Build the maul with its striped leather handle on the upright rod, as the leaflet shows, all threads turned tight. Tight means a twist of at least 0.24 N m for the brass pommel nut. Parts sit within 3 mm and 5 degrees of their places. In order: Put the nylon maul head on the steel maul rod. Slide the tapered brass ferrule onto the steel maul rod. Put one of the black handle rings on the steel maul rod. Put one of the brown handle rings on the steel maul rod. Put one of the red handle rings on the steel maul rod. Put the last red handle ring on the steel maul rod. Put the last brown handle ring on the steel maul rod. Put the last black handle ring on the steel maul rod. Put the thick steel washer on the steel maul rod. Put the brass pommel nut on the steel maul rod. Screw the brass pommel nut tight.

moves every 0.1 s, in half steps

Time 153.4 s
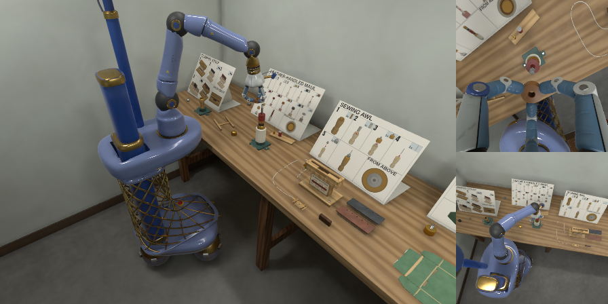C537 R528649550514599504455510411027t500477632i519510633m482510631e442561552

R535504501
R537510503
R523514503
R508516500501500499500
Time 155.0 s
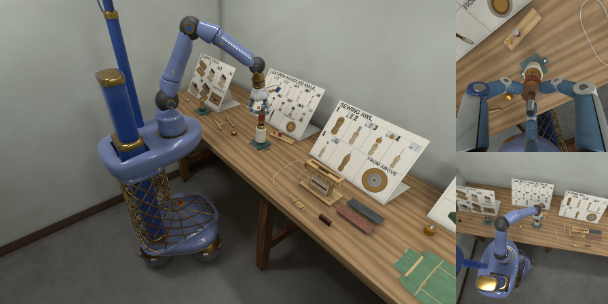C537 R535667551514599505456511411027t500477632i519509632m482509631e455567557

R500502500t500502499i498499499m502499499
Rt500499500i501500500m499500500
Rt500498500i501501500m499501500
R500500500t500498500i501501500m498501500
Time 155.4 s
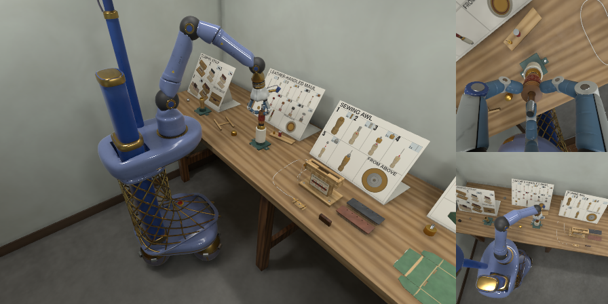C537 R535667551514599505456510411030t500475632i521510633m481509631e455567557

R500498500t500498500i502501500m497502500
Rt500495500i505503500m495503500
Rt500496500i505504500m495504501
Ri503503500
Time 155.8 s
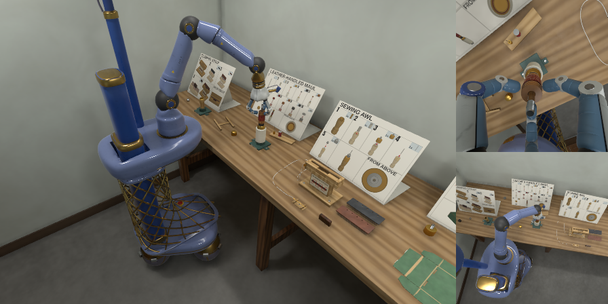C537 R535667551514599505456511411040t500471632i525513633m476513631e455567557

R500496500t500499501i499501500m500501502
R497478500t500501500
R494454500t500502500m501500501
R492430500
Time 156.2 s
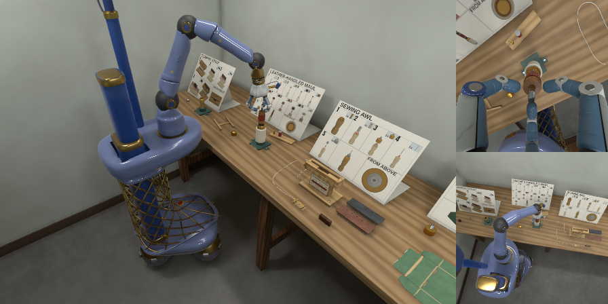C537 R534660551515599505456511411039t500472632i524514633m477513633e452565556

R486420506500498500500t500502500
R469438528500492500500t500501500
R448466555501488499500
R432494574501482499500
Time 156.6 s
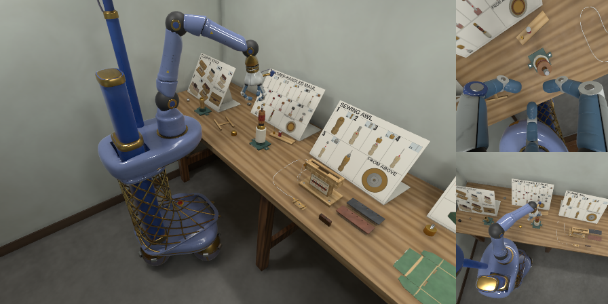C537 R526649559516599506462512408038t500473632i524514633m477513633e441561553

R425508581501478499500
R424516585504474499500
R424516585504474499500
R424516585503472497500
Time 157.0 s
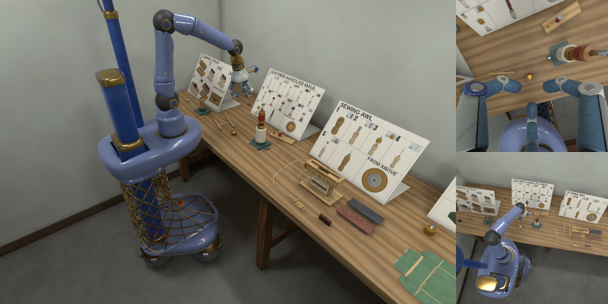C537 R510653577516598510480514403038t500473632i524514633m477513633e430559547

R424516585503470497500
R425516583504468499500
R425516583506468497500
R425516583506470497500
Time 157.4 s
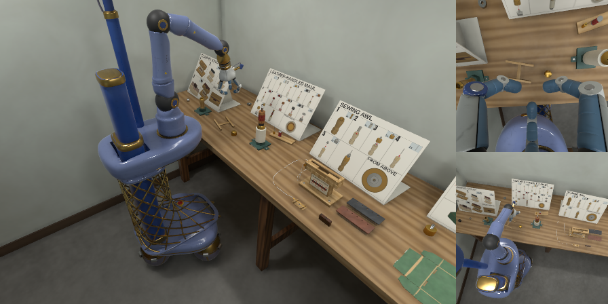C537 R494656595516597516503516401038t500473632i524514633m477514633e425558544

R422516583504470499500
R424516585504470499500
R425516583504472496500
R425516583504474496500
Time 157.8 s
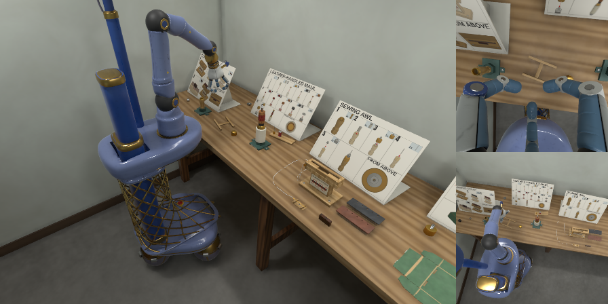C537 R478660612515596521524517404038t500473632i524514633m477514633e423558545

R424516585504476499500
R425516586503478500500
R425516586503480500500
R425518586503480500500
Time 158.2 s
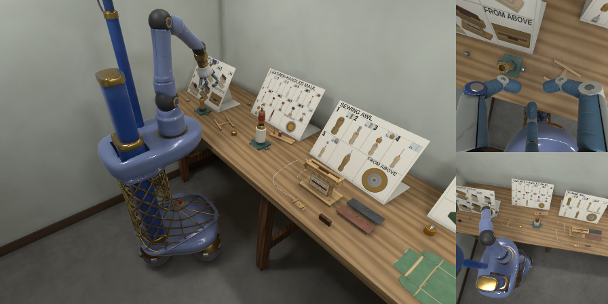C537 R462663631513596525539518410038t500473632i524514633m477514633e424558552

R425516586503480500500
R425516586501478499500
R425516586500476500500
R425518586500472500500
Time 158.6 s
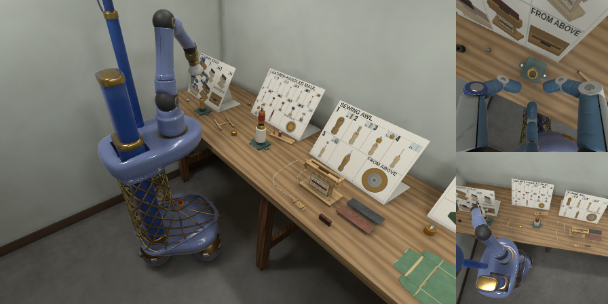C537 R446666649510596526553517417038t500473632i524514633m477514633e426561564

R426518588501470499500
R426516588501470499500
R426516588500470500500
R425518586500470500500
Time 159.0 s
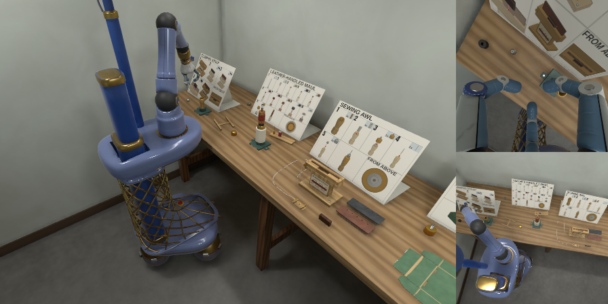C537 R430670667505596527570516431038t500473632i524514633m477514633e425566579

R426518585501468499500
R426516588501468499500
R426518588501470499500
R426522588503472500500
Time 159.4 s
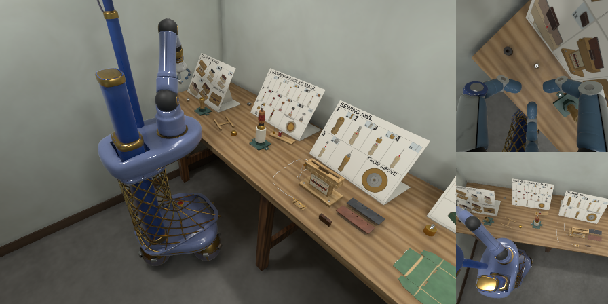C537 R414673685501596527584514448038t500473632i524514633m477514633e423575594

R428526586503472500500
R434538581500474500500
R439556575500476500500
R450574561503484500500
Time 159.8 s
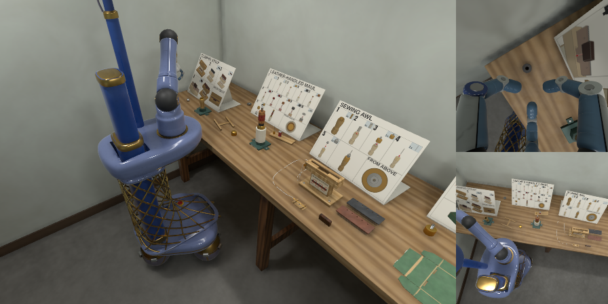C537 R399683701496597526592513464038t500473632i524514633m477514633e418590609

R465586544
R480592528503498500500
R492592517
R499576507
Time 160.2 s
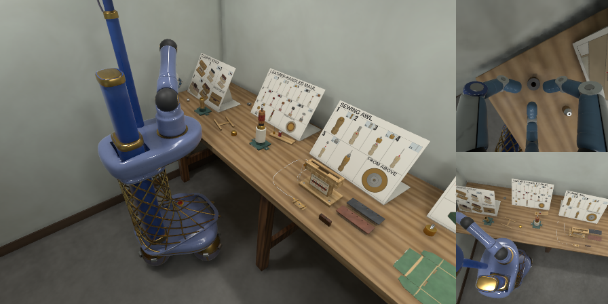C537 R395701706496596526593513466038t500473632i524514633m477514633e414604618

R501554501
R503528500
hold
hold
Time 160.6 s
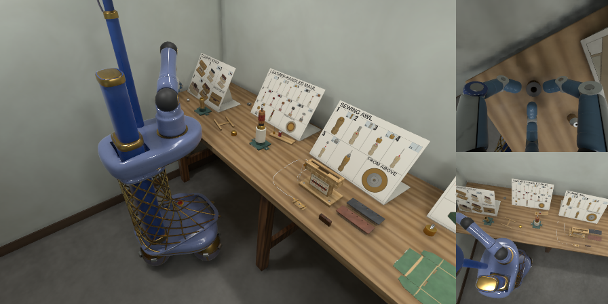C537 R395706706496596527593514466038t500473632i524514633m477514633e414607620

hold
hold
R504510499
R507520496
R504526496
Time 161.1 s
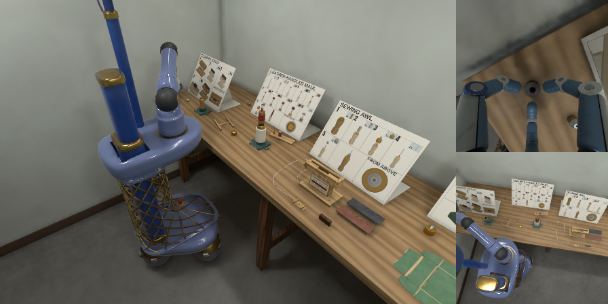C537 R396708706496596527593514466038t500473632i524514633m477514633e414608620

R503526497
R501522499
R500516500
R500508500
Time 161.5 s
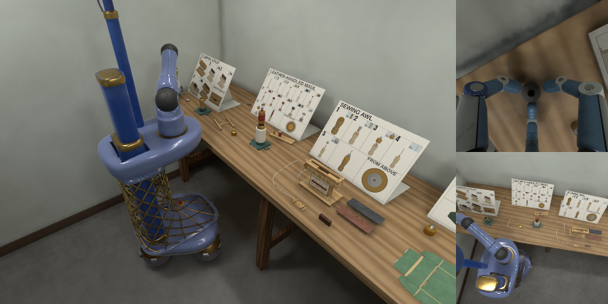C537 R396713706496596527593514466038t500473632i524514633m477514633e414610621

R500504500
hold
hold
Rt500505500i496498500m504498500
hold
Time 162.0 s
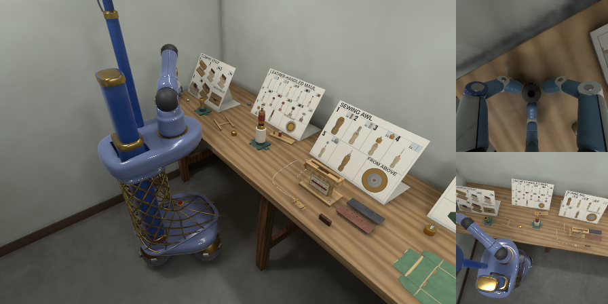C537 R396714705496596527593514466034t500476632i522513633m479512632e414611621

Ri496498500m504498501
Rt500503500i496497500m504498501
Ri496497500m504498500
Rt500500501i499500500m500499500
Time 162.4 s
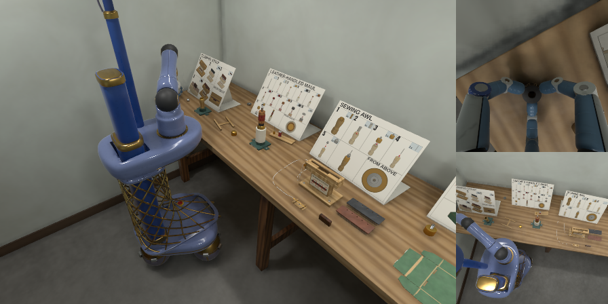C537 R396713705496596527593514466027t500478633i519511633m482511633e414611621

Rt500501498i496498497m503498497
Rt500504497i492496495m507496495
Rt500506495i490494493m510494493
Rt500506497i491495495m510495494
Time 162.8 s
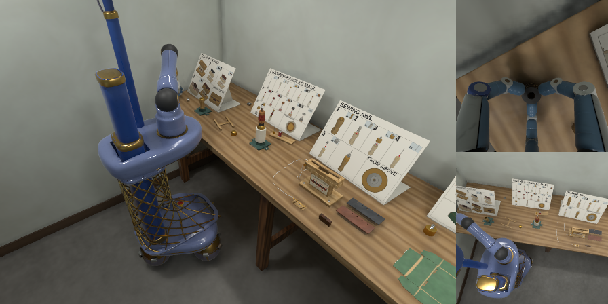C537 R396714706496596527593514466025t500479631i517510631m482510632e414611621

R500490500500502500500
R500470500t500505498
R500444500500504500500
R500418500500508500500i493495496
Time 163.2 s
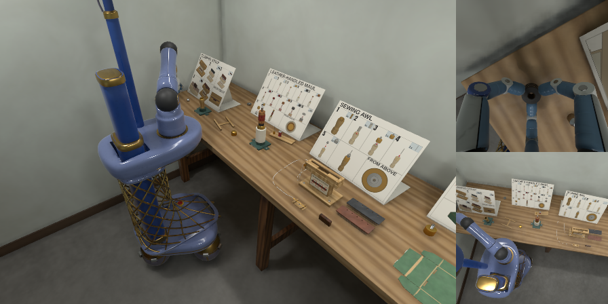C537 R396706705496596527592514463024t500479631i517510631m482510632e414607620

R501402499500514500500
R504392493500518503500e503444469
R516396479500522503500e511436460
R535406459500524503500
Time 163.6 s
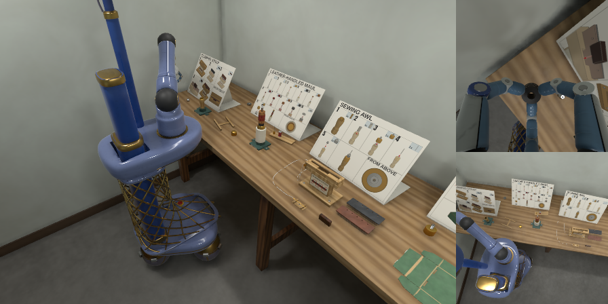C537 R398684703498596529586516451024t500479631i517510631m483510632e414595613

R551424441500528503500
R564446425499530501500
R569464417499528501500
R572474414499526501500
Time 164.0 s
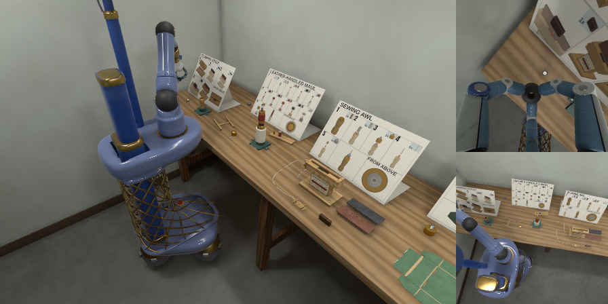C537 R412673687502596529574518435024t500479631i517510631m483510632e418579598

R574480412499526504500
R575482414497526503500
R575482414499526501500
R574482412499524501500
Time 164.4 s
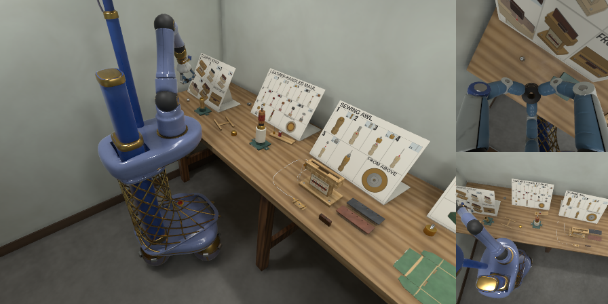C537 R427669669506595529560520423024t500479631i517510631m483510632e421568583

R572482411499524501500
R576482412499522501500
R575482414499522501500
R574482412497520503500
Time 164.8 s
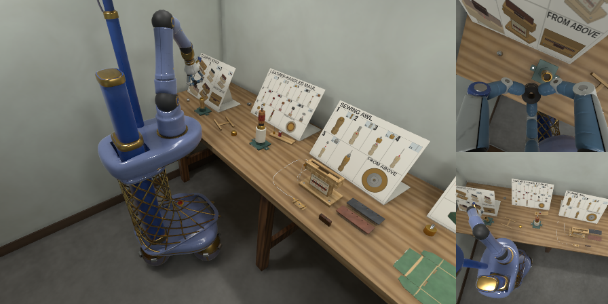C537 R442665651508595529547522414024t500479631i517510631m483510632e424562568

R574482412499518501500
R574482412499516501500i493496497m510494494
R574482412497516500500
R575482414497518500500
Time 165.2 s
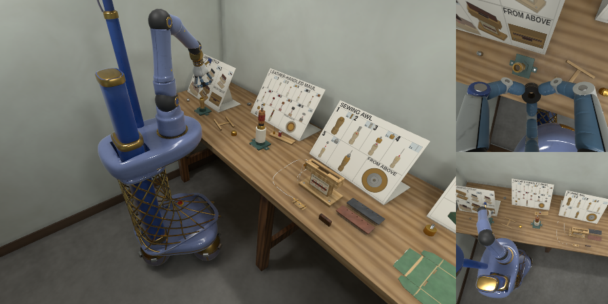C537 R458662632511596527536522409024t500479631i517510632m483509632e424559554

R575482414496520499500
R575482414496522499500
R572482414496524499500
R574482415494524497500
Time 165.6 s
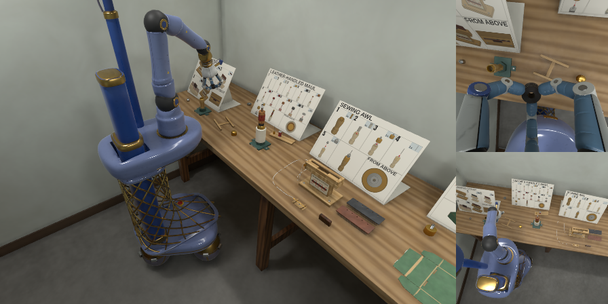C537 R473658614515596524521521404024t500479631i517510632m483509632e422558543

R575482414494526497500
R575482414494528497500
R574482412494530497500
R575482414494530497500
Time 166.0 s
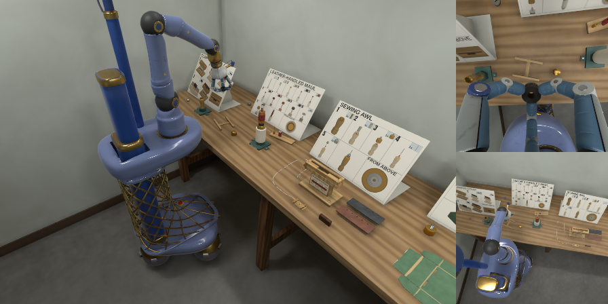C537 R488654596520596518501518402024t500479631i517510632m483509632e420558538

R575482414496530499500
R575482414496530499500m510494493
R575484414494530497500
R576484415494528497500
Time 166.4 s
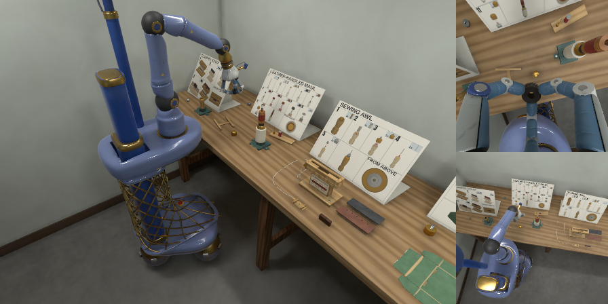C537 R504650578524596511480516403024t500479631i517510632m483509632e421558538

R575486414496526496500
R576490412496526496500
R575496414496524499500
R574500418496520499500
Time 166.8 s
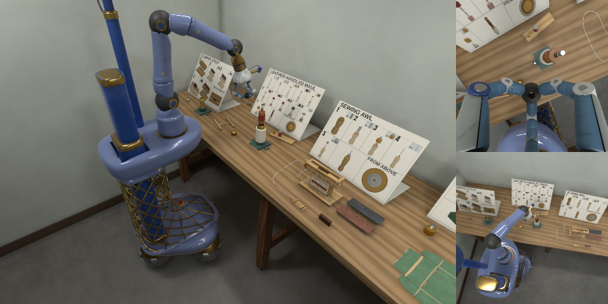C537 R519648560526597505464515408024t500479631i517510632m483509632e427558543

R562502429497516497500
R544502448497510497500
R525502469497506497500
R513502487
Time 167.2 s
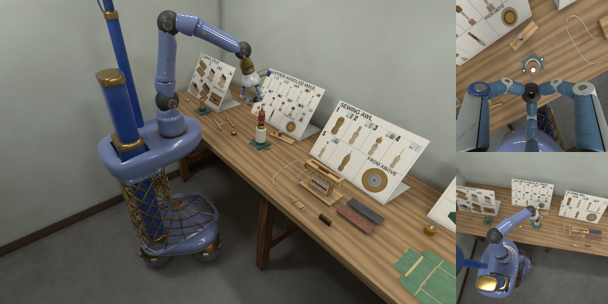C537 R527649551527596502458514410024t500479631i517510632m483509632e434559547

R504500496i494495497m510494492
hold
hold
R511502500499500507500
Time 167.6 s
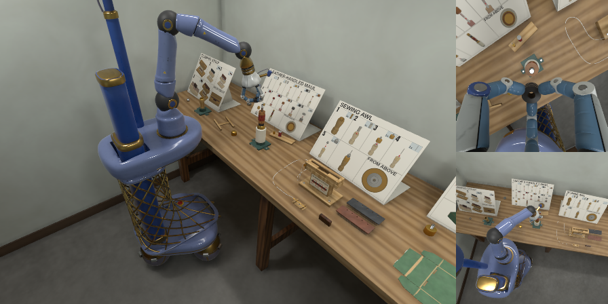C537 R527649550527596502458514410024t500479631i518509632m483509632e434559548

R524504501499500513500
R534506503499500518500
R534506503499500521500e571526545
R528508500499500516500
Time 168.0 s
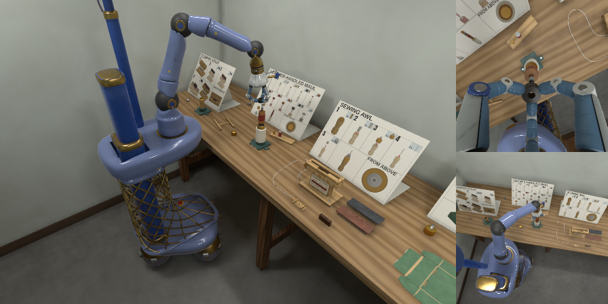C537 R533650551514599501456507410024t500479631i518509632m483509632e446563555

R518512501500500508500
R507514499
R503516500
R500518500
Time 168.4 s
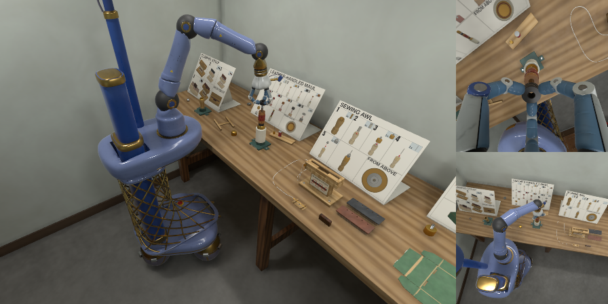C537 R535653551511599501456506410024t500479631i518509632m483509632e451565558

R499522499
R499532499
R500540500
R500534500
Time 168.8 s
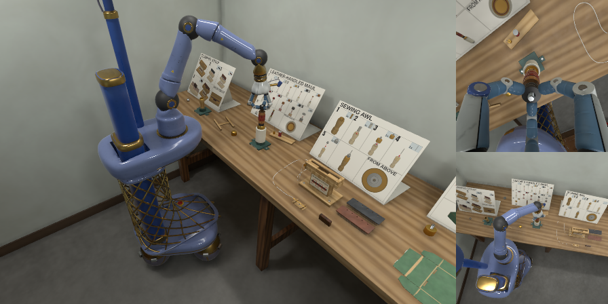C537 R535660551511599501456506410024t500479631i518509632m483509632e453566559

R500526500
R500512500500500500500
R500504500
hold
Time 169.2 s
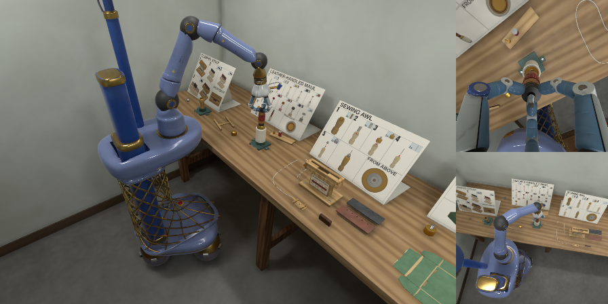C537 R535663551511599501456506410024t500479631i518509632m483509632e455567559

hold
Rt500503499i494497497m507495494
R500502500t500501499i498499499m503498498
R500500500t500499500i501500500m499500500
R500498500t500499500i501501500m499501500
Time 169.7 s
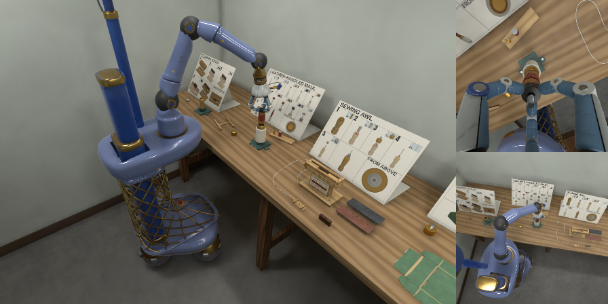C537 R535663551511599501456506410026t500478631i518510632m483509632e455567559

Rt500498500i502501500m498501500
Rt500498500i502501500m498502500
Rt500497500i502501500m498501500
Rt500499500i502501500m497502500
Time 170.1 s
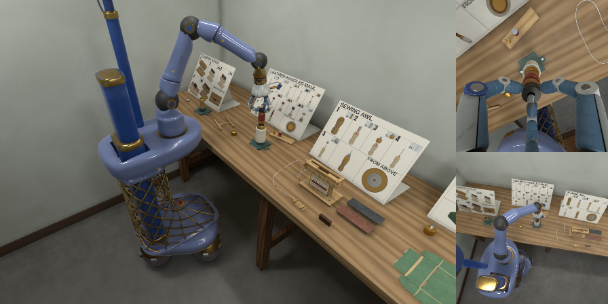C537 R535663551511599501456506410032t500475631i521511632m480511632e455567559

R500496500t500499500i502502500m497502500
R497478500t500496501i504503501m495503501
R493456501
R489436511500498500500
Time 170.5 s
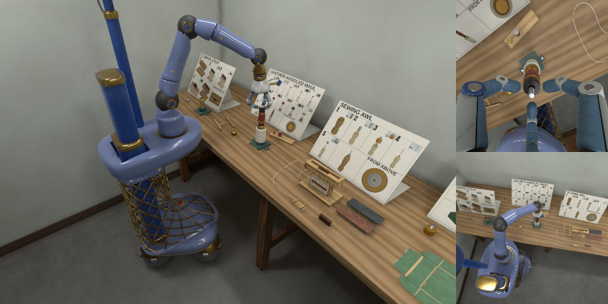C537 R534657551511599501456506410040t500471632i524514633m476514633e452566558

R489434525500496500500i501501500m499501500
R491464562501490496500
R493502592504484493500
R493524609504480490500
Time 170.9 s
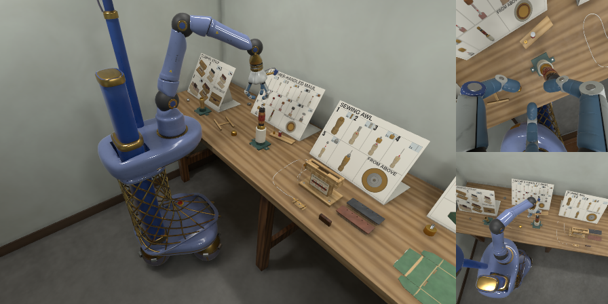C537 R532651565515599503465509407042t500471632i525514633m475515633e446564558

R494528610506478486500
R494528610506476486500
R494526610507474487500
R494528610507474487500
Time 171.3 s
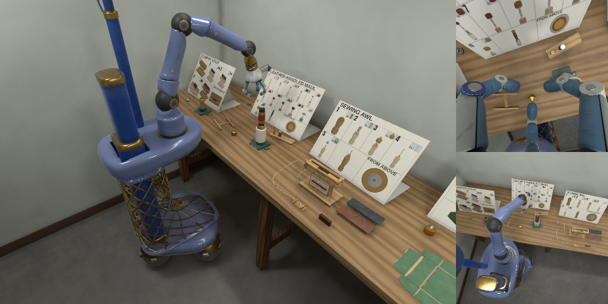C537 R532657589523597510483515403042t500471632i525514633m475515633e445564563

R494528610507478487500
R494528610506480489500
R494528610504482490500
R496528612501482496500
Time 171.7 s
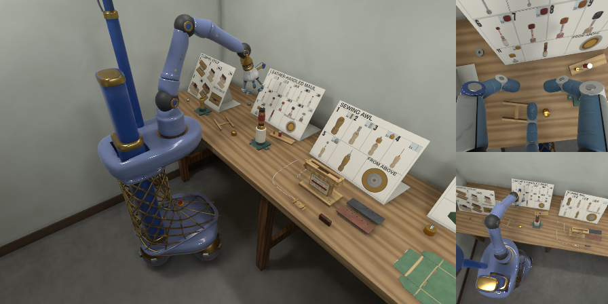C537 R530663613528595516498518402042t500471632i525514633m475515633e446567571

R496528612497482503500
R499528612494480506500
R499528612493478507500
R496526612494476508500
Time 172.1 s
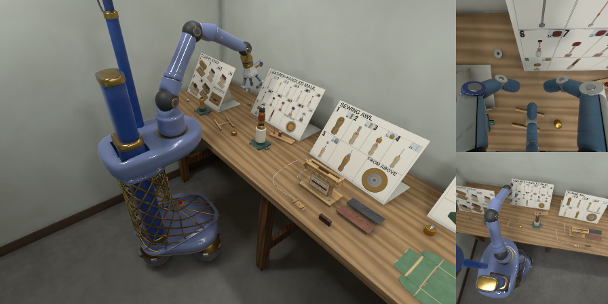C537 R530669636521597515512513402042t500471632i525514633m475515633e452576584

R497528610494474508500
R497534607493474507500
R497544605493476507500
R499558595496478507500
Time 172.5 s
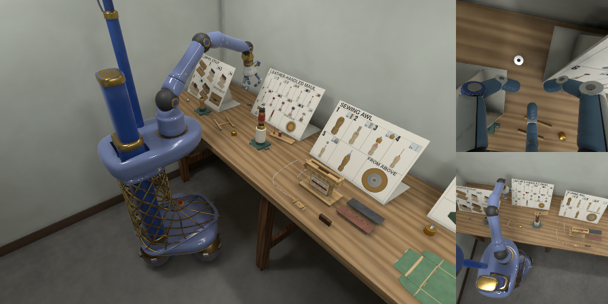C537 R529677659512599512529508405042t500471632i525514633m475515633e460593598

R499572581497482506500
R500584559
R500592542
R501596524
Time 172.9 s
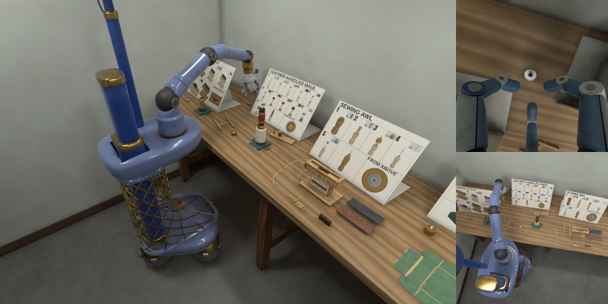C537 R528695671509599511534507406042t500471632i525514633m475515633e466612607

R501594510
R503574503
R501550501
R500524500
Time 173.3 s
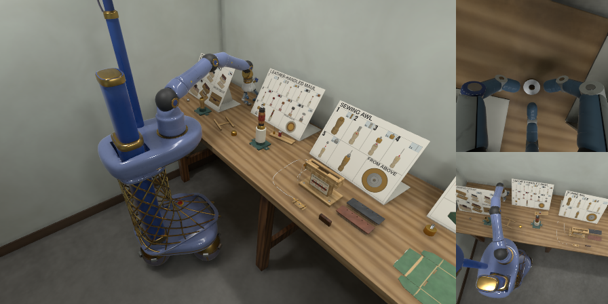C537 R528709672510599512534508406042t500471632i525514633m475515633e468621609

R500508497
hold
hold
R500512500499500501500
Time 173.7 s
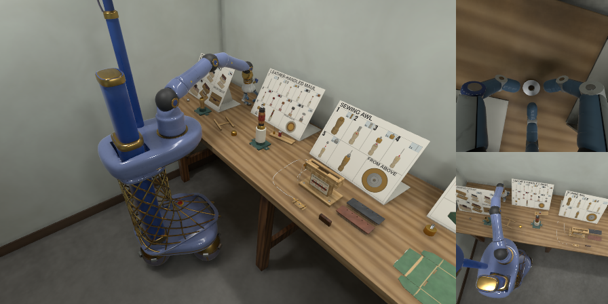C537 R528709672510599512534508406042t500471632i525514633m475515633e468621609

R499522501496500501500
R500526500
R499520499
R500510500
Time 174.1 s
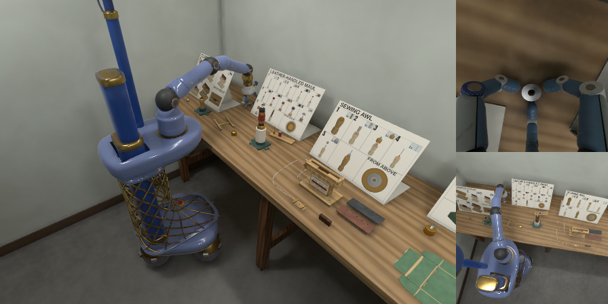C537 R528714671509599510534506406042t500471632i525514633m475515633e469626610

hold
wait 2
Rt500506500i495497500m504497500
hold
Rt500505500
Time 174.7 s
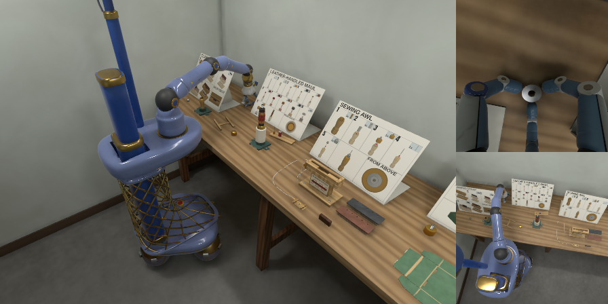C537 R528714672509599510534506406034t500475633i522512633m478513632e469626610

Rt500503500i495497500m504498500
Rt500502500i495497500m504498500
Rt500503500i495497500m504498500
Rt500503500i499500500m500500501
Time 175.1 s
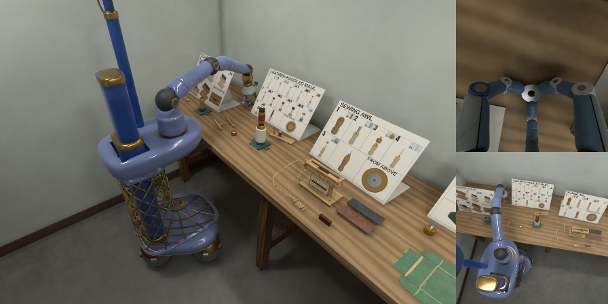C537 R528714672509599510534506406026t500478633i517510634m481511633e469626610

Rt500500499i497499498m502499499
Rt500502498i493497496m506496496
Rt500505496i490494493m510494493
R500492500t500506497i490494494m511494493
R500474500
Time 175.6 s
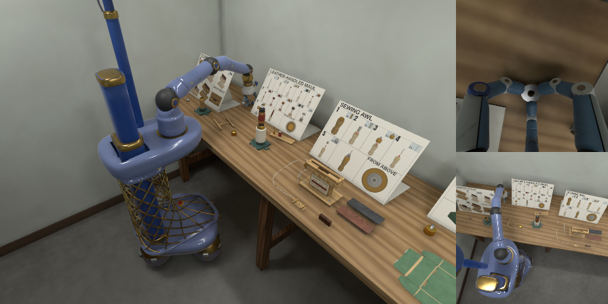C537 R528714672509599510534506406025t500478632i517509632m481510632e469626610

R500448500503502500500i490495494m510495494
R500422500504506499500
R500404497503510497500
R500396494503514497500
